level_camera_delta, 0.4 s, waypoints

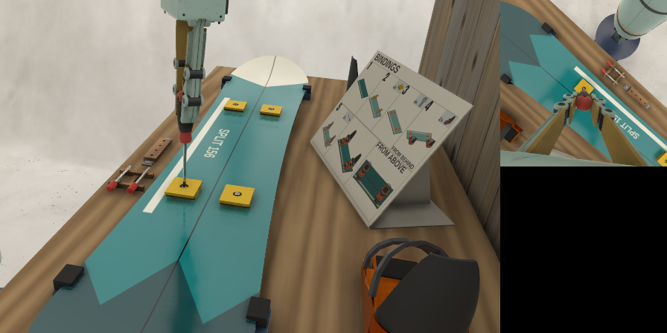R -98 297 813, -4 100 -3, -40 1 92, 31. Base. Camera 483, 3 46 89, 100 -7 0

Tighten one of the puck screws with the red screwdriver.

R499492501499460500492 B500500500
